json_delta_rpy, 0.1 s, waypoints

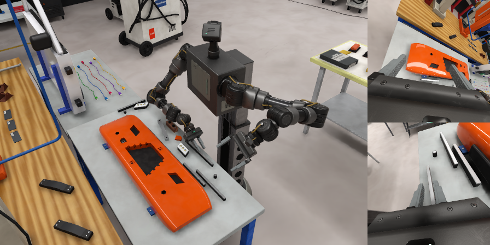R 210 141 51, -12 83 -54, 99 14 0, 25. L 303 539 377, 77 -24 -60, 4 -91 42, 110. Base. Camera 850 1315 1344, -32 -71 -63, -89 45 -4

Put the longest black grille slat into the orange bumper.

{"right": {"position": {"x": 0.8, "y": 0.4, "z": -18.5}, "rotation": {"roll": -0.7, "pitch": -0.3, "yaw": 0.0}}, "left": {"position": {"x": 0.0, "y": -0.3, "z": -0.4}}, "base": {"forward": 0.2, "left": 0.0, "turn_left": -0.1}}
